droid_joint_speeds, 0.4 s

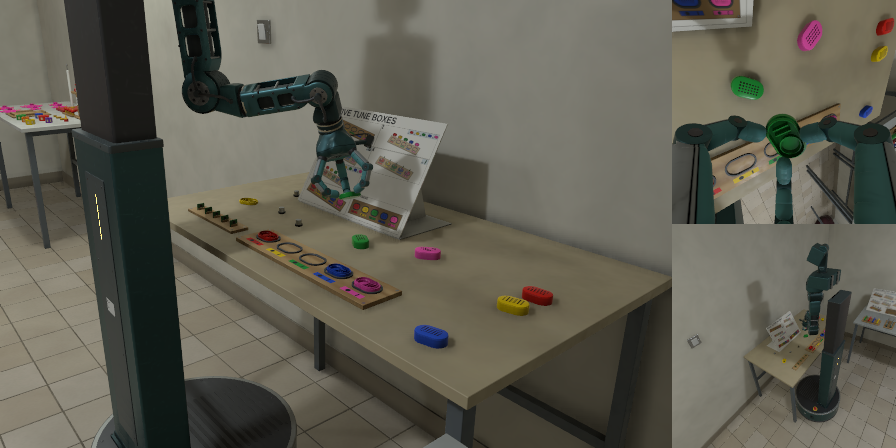R joints 52 -3 103 19 -91 76, 282 -278 128, -7 -45 -89, -64 -67 39, 41, tips 0 -31 136, 24 14 137, -24 14 136. Torso joints 837. Base. Camera -539 -1241 495, 60 73 -32, 77 -63 0

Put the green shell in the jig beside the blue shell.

[0.26, -0.06, -0.11, 0.08, 0.54, 0.91, 0.82, 0.000, 0.000, 0.000, 0.000, 0.000, 0.000, 0.000, 0.000, 0.000, 0.000, 0.000, 0.000, 0.000]
